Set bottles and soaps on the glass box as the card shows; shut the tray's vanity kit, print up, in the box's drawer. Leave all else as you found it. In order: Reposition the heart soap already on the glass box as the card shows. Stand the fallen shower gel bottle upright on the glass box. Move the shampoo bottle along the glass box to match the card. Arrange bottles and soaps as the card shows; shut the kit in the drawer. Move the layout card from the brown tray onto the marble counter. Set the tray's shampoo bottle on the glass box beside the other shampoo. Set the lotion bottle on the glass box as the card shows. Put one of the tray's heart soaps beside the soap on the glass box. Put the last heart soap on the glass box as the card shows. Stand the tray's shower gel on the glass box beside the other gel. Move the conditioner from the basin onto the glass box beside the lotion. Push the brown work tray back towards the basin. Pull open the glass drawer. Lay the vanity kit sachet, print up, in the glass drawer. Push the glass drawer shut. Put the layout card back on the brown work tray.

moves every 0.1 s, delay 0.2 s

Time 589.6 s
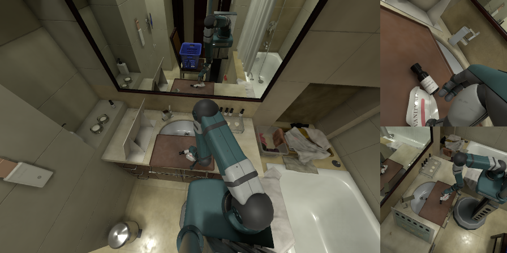C555 R504731343507599514446492584042t515519624i521574625m504577625e513594329 E508555

R498511500503493495500t500497501i500503501m500498501
R498511499502496498500
R499511500501498499500
R500509500i500501500
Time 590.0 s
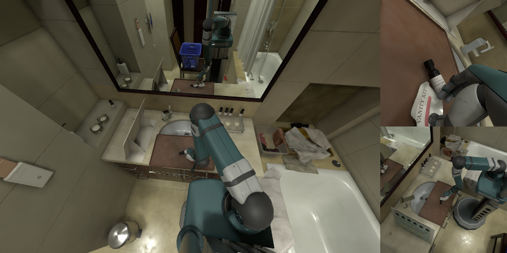C555 R503736343513597520435493576038t515521624i521574626m504575626e511599330 E508555

R500505500
hold
Rt500499500
hold
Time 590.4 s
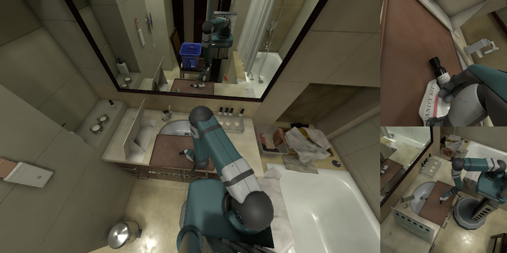C555 R503738343513597520435493576039t515520625i521575626m504574626e510602330 E508555

R500502500
R500508500
R500511500
R500510500m500501500
